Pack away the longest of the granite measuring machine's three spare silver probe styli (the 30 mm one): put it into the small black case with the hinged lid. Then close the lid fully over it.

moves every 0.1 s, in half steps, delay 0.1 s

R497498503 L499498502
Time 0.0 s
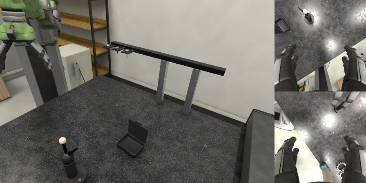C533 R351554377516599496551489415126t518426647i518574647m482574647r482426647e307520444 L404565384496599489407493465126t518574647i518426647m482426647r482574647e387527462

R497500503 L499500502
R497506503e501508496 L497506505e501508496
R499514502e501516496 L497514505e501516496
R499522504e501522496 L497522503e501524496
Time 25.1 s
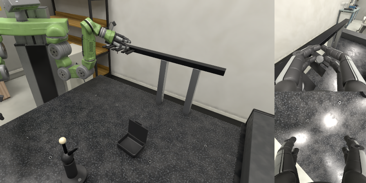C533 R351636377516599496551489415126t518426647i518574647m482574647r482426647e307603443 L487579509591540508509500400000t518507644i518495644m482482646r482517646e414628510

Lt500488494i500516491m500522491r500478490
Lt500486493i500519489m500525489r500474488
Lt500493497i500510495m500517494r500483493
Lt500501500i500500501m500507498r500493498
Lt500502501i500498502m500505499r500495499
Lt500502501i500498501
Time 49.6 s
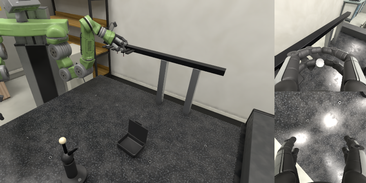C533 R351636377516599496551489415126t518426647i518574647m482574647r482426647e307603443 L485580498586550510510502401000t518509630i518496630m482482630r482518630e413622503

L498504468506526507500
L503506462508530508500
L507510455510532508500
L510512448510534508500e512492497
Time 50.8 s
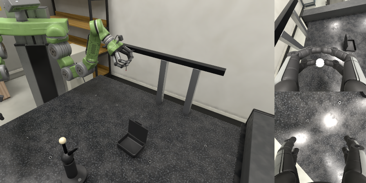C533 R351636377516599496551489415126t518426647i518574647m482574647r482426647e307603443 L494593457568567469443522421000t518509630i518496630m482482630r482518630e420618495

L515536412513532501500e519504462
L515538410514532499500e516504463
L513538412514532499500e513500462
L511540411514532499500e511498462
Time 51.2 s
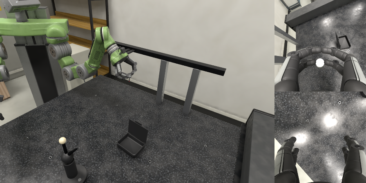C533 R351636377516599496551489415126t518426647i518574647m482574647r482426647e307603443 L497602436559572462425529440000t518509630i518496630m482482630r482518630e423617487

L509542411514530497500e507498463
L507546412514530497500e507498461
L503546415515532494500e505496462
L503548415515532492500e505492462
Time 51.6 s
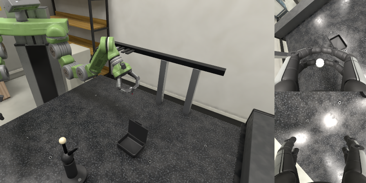C533 R351636377516599496551489415126t518426647i518574647m482574647r482426647e307603443 L499612416550576458414536463000t518509630i518496630m482482630r482518630e425616479

L500550418515530492500e503492464
L499550422515530492500
L498550424514532490500
L495550431514532488500
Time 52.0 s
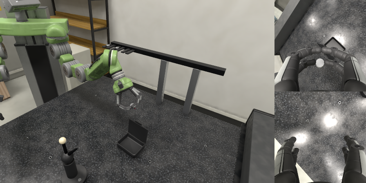C533 R351636377516599496551489415126t518426647i518574647m482574647r482426647e307603443 L500624397543579457410543489000t518509630i518496630m482482630r482518630e425612472

L493550440513530486500
L492550444511530487500
L492548452511530487500
L493546463513530484500
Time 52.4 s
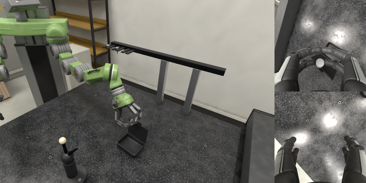C533 R351636377516599496551489415126t518426647i518574647m482574647r482426647e307603443 L499636384539580455415550514000t518509630i518496630m482482630r482518630e425609466

L491544473510528483500
L492538484508526484500
L494528491505520488500
L495516497504514493500i500501499
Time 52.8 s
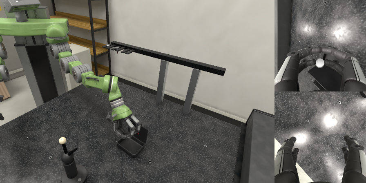C533 R351636377516599496551489415126t518426647i518574647m482574647r482426647e307603443 L498645378539579454426557535000t518509630i518496630m482482630r482518630e424611465

L496508501
L497500503500502498500
hold
Li500502499
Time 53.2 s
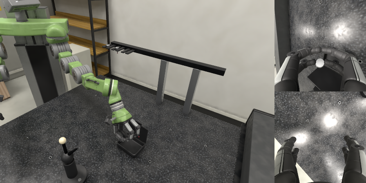C533 R351636377516599496551489415126t518426647i518574647m482574647r482426647e307603443 L497647377539579453429558540000t518509630i518496630m482482630r482518630e424612465

hold
hold
hold
hold
hold
hold
hold
hold
hold
hold
Li500503499
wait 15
Li500502499
hold
hold
hold
hold
hold
L497512503
L497528503
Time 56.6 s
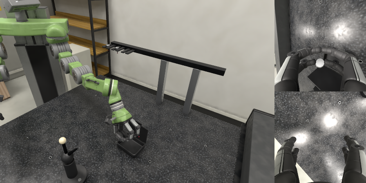C533 R351636377516599496551489415126t518426647i518574647m482574647r482426647e307603443 L498648377539579453429558539000t518509630i518496630m482482630r482518630e424613465

L497544505
L497552505500498498500
L495554503
L494548501
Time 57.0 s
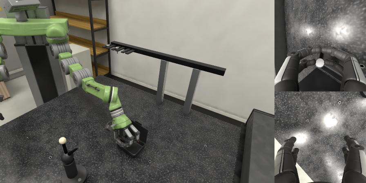C533 R351636377516599496551489415126t518426647i518574647m482574647r482426647e307603443 L498660377540579453429559539000t518509630i518496630m482482630r482518630e423619466

L497536503500500500500
L497524503
L497516503
L497514503
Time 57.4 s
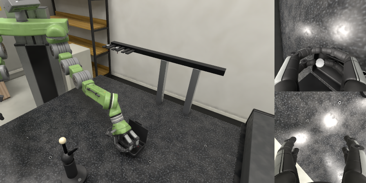C533 R351636377516599496551489415126t518426647i518574647m482574647r482426647e307603443 L497667377539579453429558539000t518509630i518496630m482482630r482518630e423621466

L497504503
hold
hold
hold
hold
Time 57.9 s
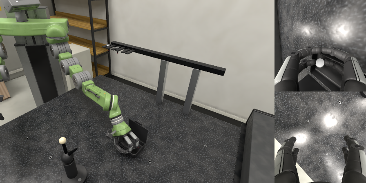C533 R351636377516599496551489415126t518426647i518574647m482574647r482426647e307603443 L497668377539579453429559539000t518509630i518496630m482481630r482518630e423621466

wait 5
Li500501499
hold
Lt500500499i500500499m500503499r500497499
Lt500505500i500493500m500500499r500500499
Lt500513502i500484501m500497500r500503500
Lt500515502i500480501m500495500r500505500
Lt500511501r500505500
Lt500505499i500492500r500504500
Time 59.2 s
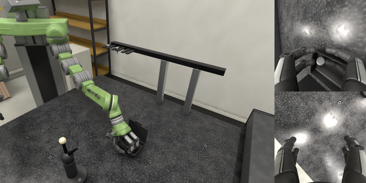C533 R351636377516599496551489415126t518426647i518574647m482574647r482426647e307603443 L497668377539579453429559539029t518523632i518478631m482478631r482522630e423621466

Lt500501499r500503500
hold
Lr500500501
Lt500499500i500501500r500499500
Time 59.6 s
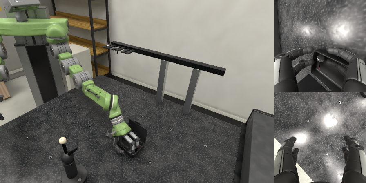C533 R351636377516599496551489415126t518426647i518574647m482574647r482426647e307603443 L497668377539579453429559539033t518524631i518476631m482476631r482525631e423621466

hold
hold
hold
hold
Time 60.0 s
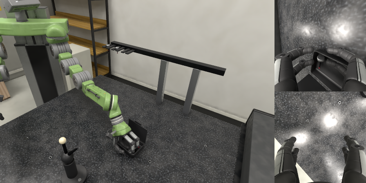C533 R351636377516599496551489415126t518426647i518574647m482574647r482426647e307603443 L497668377539579453429559539031t518524631i518477631m482476631r482524631e423621466

hold
hold
L497482503
L499464502
L495444505502500500500
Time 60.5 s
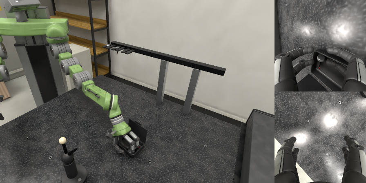C533 R351636377516599496551489415126t518426647i518574647m482574647r482426647e307603443 L497666377539579453429559539031t518524631i518477631m482476631r482524631e423620466

L492430508
L488424509
L488424509
L491438506
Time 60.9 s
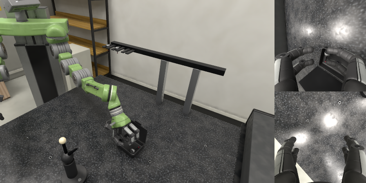C533 R351636377516599496551489415126t518426647i518574647m482574647r482426647e307603443 L496651378540579454429559539031t518524631i518477631m482476631r482524631e422616466

L493456506
L495476503
hold
L497498503
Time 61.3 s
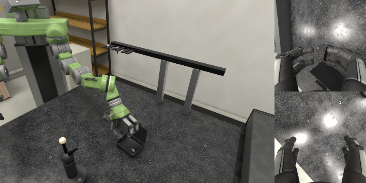C533 R351636377516599496551489415126t518426647i518574647m482574647r482426647e307603443 L496643379539579454429558539031t518524631i518477631m482476631r482524631e423613465

hold
L497496505498500500500t500498500i500503500m500503500r500497500
L503492514497498505500t500495500i500505500m500505500r500495500
Re501498498 L510490524497496511500i500505500r500495500e518490508
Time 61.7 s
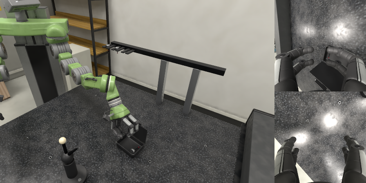C533 R351636377516599496551489415126t518426647i518574647m482574647r482426647e307603443 L496643379539579453428558539029t518523631i518478631m482477631r482523631e423613466

L519484536493494520500i500505500m500505500r500495500e527480516
L524480548492490527500t500498500i500505500m500505500r500495500e535468526
L531478556491488529500t500498500
L533482558489488530500t500497500i500502500
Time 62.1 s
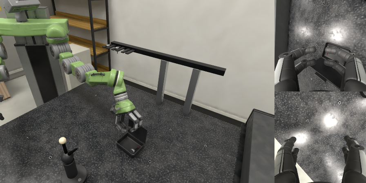C533 R351636377516599496551489415126t518426647i518574647m482574647r482426647e307602443 L501640387529582451418547531019t518518631i518484631m482483631r482517631e430608471

L537488557486486528500t500499499i500503499m500503499r500497499
L541492556484484527500t500495497i500510495m500510495r500490495
L540496554485484524500t500500499i500501499m500501499r500499499
L535498549487484522500t500499501i500498501m500498501r500502501
